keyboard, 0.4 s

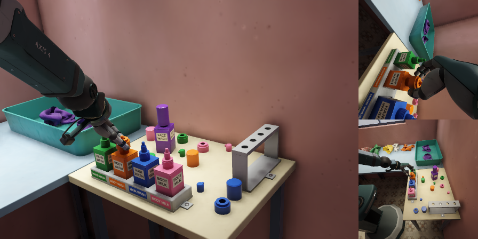R -175 347 782, 49 83 25, -44 0 90, 39, tips 15 20 124, 24 74 125, 6 74 125. Base. Camera 1269, -3 35 93, 100 7 0

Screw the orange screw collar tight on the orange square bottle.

> d1 k2 e4 j4 x11 thumb 0 6 0 index 0 -4 0 middle 0 -6 0
